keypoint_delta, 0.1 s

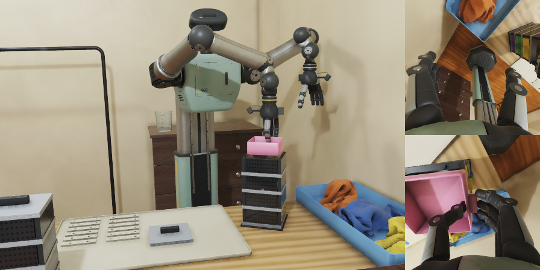R 266 286 1524, -1 100 -2, 36 2 93, 13, tips 0 -16 144, 23 14 146, 0 15 146, -23 14 146. L 480 162 1704, 0 100 0, -72 0 -70, 126, tips 0 76 145, 23 -74 147, 0 -74 147, -23 -74 147. Base. Camera 607, -1 17 99, 100 3 0

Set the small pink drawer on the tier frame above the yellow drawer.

R500511500505500512496499487t500523488i500489496m500487495r500490496 L500500500500500501500500501 B500500500
